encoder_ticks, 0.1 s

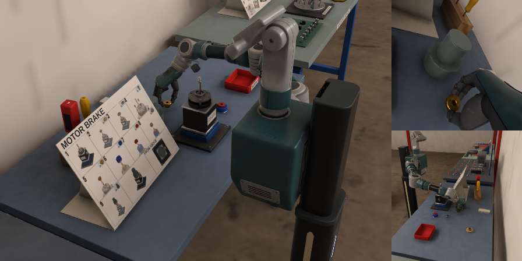R joints 80 58 -89 53 125 -63 -69, 623 -406 797, 1 0 -100, 62 78 1, 25, tips 14 27 124, 24 69 125, 6 67 125, -10 42 56, -22 42 51. Torso joints 579. Base. Camera -279 973 1803, 40 -71 -57, -88 -48 -2
2961,2709,1030,2648,3472,1334,1268,25,14,27,124,24,69,125,6,67,125,-10,42,56,-22,42,51,579,0,0,2048

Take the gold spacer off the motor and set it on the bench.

2960,2709,1031,2646,3473,1333,1267,11,19,56,113,21,52,120,5,54,119,-10,43,56,-22,42,51,579,0,0,2048
